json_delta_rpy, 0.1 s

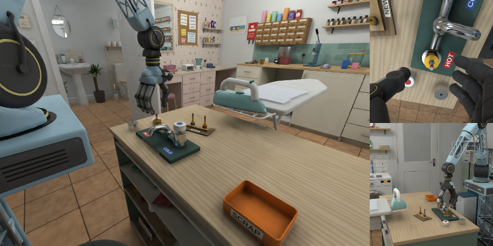R 512 200 147, 0 0 -100, -98 -18 0, 77, tips 0 -51 176, 30 49 178, 0 50 179, -30 48 178. Camera 129 -455 386, 59 70 -40, 76 -65 -1

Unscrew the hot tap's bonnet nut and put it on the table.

{"arm": {"position": {"x": 0.0, "y": 0.4, "z": -1.1}, "grip": 0.50, "thumb": {"thumb_x": 0.0, "thumb_y": 1.4, "thumb_z": 0.0}, "index": {"index_x": 0.0, "index_y": -1.2, "index_z": 0.0}, "ring": {"ring_x": 0.0, "ring_y": -1.4, "ring_z": 0.0}}}
